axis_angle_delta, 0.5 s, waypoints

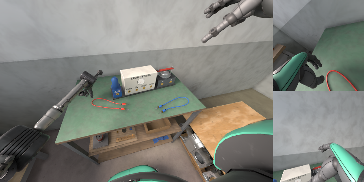R 368 -314 1344, 65 34 -67, 73 -53 43, 96, tips 15 -12 123, 24 105 124, 6 106 125, -10 40 66, -21 39 60. L 634 183 899, 1 -1 -100, -64 -77 1, 27, tips 15 -26 125, 24 -68 125, 7 -68 126, -10 -40 66, -22 -39 59. Base. Camera 105 -23 1383, 70 -20 -69, -26 -96 1

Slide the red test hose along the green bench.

right position: 0.0 0.0 0.0; rotation: 0.27 -0.55 0.79 0.1; thumb: 0.0 0.0 0.0; index: 0.0 0.0 0.0; middle: -0.1 0.0 0.0; ring: 0.0 0.0 0.0; little: 0.0 0.0 0.0
left position: 1.4 -0.3 -7.2; rotation: 0.99 0.02 -0.10 0.7; gripper: 2.7; thumb: 0.0 0.0 0.0; index: 0.0 0.0 0.0; middle: 0.0 -0.1 0.0; little: 0.0 0.0 0.0
